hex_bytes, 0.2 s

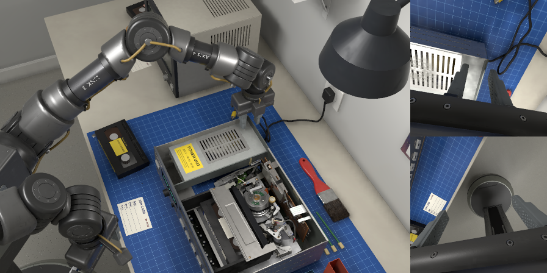R -213 932 389, 0 100 0, -37 0 -93, 110. L 131 1055 860, 0 100 0, 91 0 40, 35. Camera 1184, 0 79 61, 100 0 0

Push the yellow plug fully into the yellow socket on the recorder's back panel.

800800800800800800000843732825800800800AEF
